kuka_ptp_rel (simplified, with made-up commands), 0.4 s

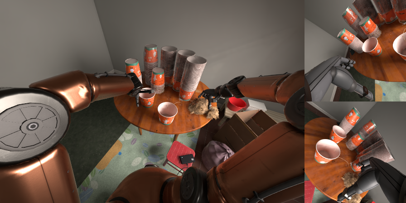R joints 37 1 -3 113 22 28 -63, 387 -440 1074, 0 0 -100, 100 0 0, 61, tips 13 -11 103, 13 89 104, 5 36 63, -9 33 55. L joints -40 32 -8 100 -55 38 69, 505 -47 1087, 0 0 -100, -100 0 0, 81, tips 13 10 103, 18 -89 104, 3 -89 105, -11 -90 102. Torso joints 120. Camera 58 -22 1515, 67 -19 -71, -27 -96 0

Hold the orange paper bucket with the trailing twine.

R: PTP_REL {A1 -1.51, A2 3.35, A3 1.14, A4 -1.60, A5 -1.02, A6 -1.73, A7 1.59}
R: GRIP(43.2)
R: SET_thumb({thumb_x 0.2, thumb_y 12.0, thumb_z -3.9})
R: SET_index({index_x 0.1, index_y -13.7, index_z -6.5})
L: PTP_REL {A1 0.54, A2 0.35, A3 0.34, A4 1.75, A5 -2.28, A6 -5.27, A7 -1.04}
L: GRIP(62.8)
L: SET_thumb({thumb_x 0.0, thumb_y -13.0, thumb_z 1.3})
L: SET_index({index_x 0.0, index_y 13.8, index_z 0.9})
L: SET_middle({middle_x 0.0, middle_y 13.0, middle_z 0.0})
L: SET_ring({ring_x 0.0, ring_y 13.3, ring_z 0.1})
